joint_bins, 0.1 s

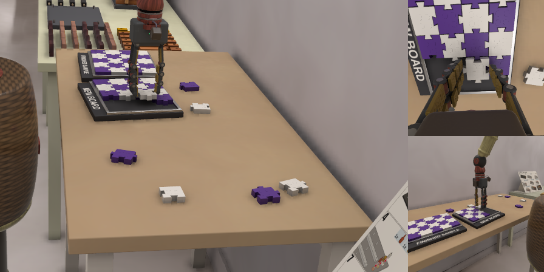R joints -16 10 40 100 0 30 -75, 495 135 62, 0 0 -100, 100 2 0, 51. Torso joints 272. Base. Camera 59 -1533 659, 32 86 -39, 95 -31 9

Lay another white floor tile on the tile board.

128 129 128 128 128 127 128 90 128 128 128 128
